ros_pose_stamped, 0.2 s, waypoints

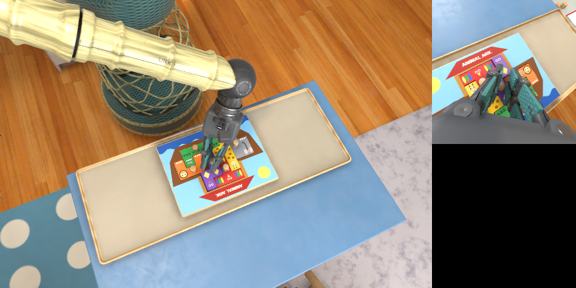R 762 -277 909, 24 -51 -83, -91 -42 0, 14. Camera 960 -483 1694, -26 29 -92, 68 73 4
pose: {position: {x: 0.7623, y: -0.2770, z: 0.9092}, orientation: {x: 0.804, y: -0.517, z: 0.248, w: 0.157}}
gripper: {position: 0.0145}

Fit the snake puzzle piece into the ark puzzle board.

pose: {position: {x: 0.7619, y: -0.2765, z: 0.9039}, orientation: {x: 0.804, y: -0.517, z: 0.248, w: 0.157}}
gripper: {position: 0.0000}
